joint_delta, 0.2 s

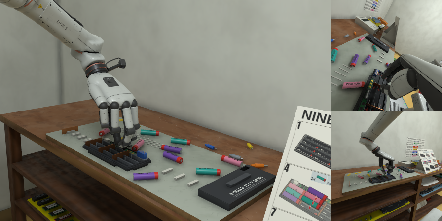R joints -16 14 106 -68 100 98, 536 -14 76, -1 -8 -100, -16 -98 9, 16, tips 21 48 177, 34 85 179, 9 85 178, -14 57 94, -30 56 84. Torso joints 372. Base. Camera -110 -701 437, 74 61 -28, 64 -76 5

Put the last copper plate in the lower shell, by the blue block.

R481471525497458470500t500500500i500500500m500500500r500500500l500500500
